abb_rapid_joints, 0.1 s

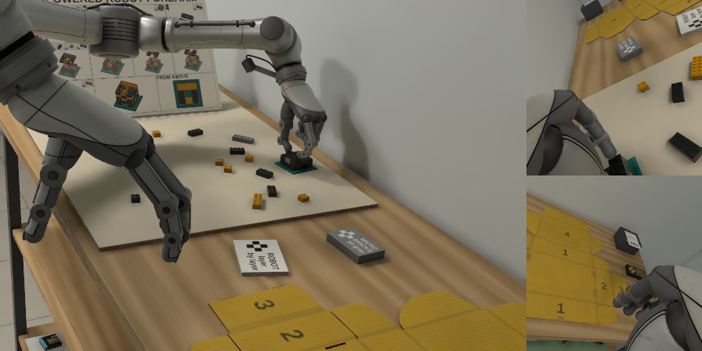R joints 60 110 -47 117 -86 61 -148, 492 -400 280, 0 0 -100, 100 0 0, 104, tips 9 -10 133, 25 112 135, 7 113 135, -11 113 131. L joints 46 60 -32 71 98 -71 -40, 704 440 43, -7 -8 -100, -64 77 -2, 14, tips 16 -30 122, 18 -70 124, 7 -49 68, -12 -47 60. Torso joints 670. Base. Camera 619 -997 598, 2 92 -39, 100 2 8
T_ROB_R: MoveAbsJ [60.0,110.0,-47.2,117.4,-86.1,60.6,-147.9], vmax, fine, tool0;
T_ROB_R: g_MoveTo 103.7;
T_ROB_R: Set_thumb [8.8,-10.0,133.1];
T_ROB_R: Set_index [24.9,112.2,134.9];
T_ROB_R: Set_middle [6.5,112.7,135.3];
T_ROB_R: Set_ring [-11.4,113.1,131.3];
T_ROB_L: MoveAbsJ [46.0,60.1,-31.5,71.4,97.9,-71.2,-40.2], vmax, fine, tool0;
T_ROB_L: g_MoveTo 14.0;
T_ROB_L: Set_thumb [16.2,-29.5,122.2];
T_ROB_L: Set_index [18.0,-70.5,123.6];
T_ROB_L: Set_middle [6.6,-48.9,67.6];
T_ROB_L: Set_ring [-11.6,-47.1,60.0];
Set_torso [669.6];
Set_base [0.0,0.0,0.0];

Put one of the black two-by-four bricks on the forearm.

T_ROB_R: MoveAbsJ [60.1,110.0,-47.2,117.4,-86.1,60.6,-147.9], vmax, fine, tool0;
T_ROB_L: MoveAbsJ [45.9,60.0,-31.6,71.3,97.8,-71.1,-40.4], vmax, fine, tool0;
T_ROB_L: g_MoveTo 0.0;
T_ROB_L: Set_thumb [17.7,-41.0,118.6];
T_ROB_L: Set_index [19.6,-59.5,119.1];
T_ROB_L: Set_middle [6.6,-48.5,67.7];
T_ROB_L: Set_ring [-11.6,-47.2,60.0];
